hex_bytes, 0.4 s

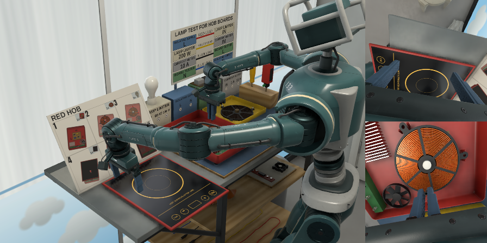R 124 880 1734, 1 100 0, -72 1 70, 7. L -181 865 1236, 12 98 13, -71 0 70, 110. Base. Camera 986, 0 46 89, 100 0 0

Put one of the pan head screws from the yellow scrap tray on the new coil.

CA176080A7EE7E2802FFF800800800800800800000800800800
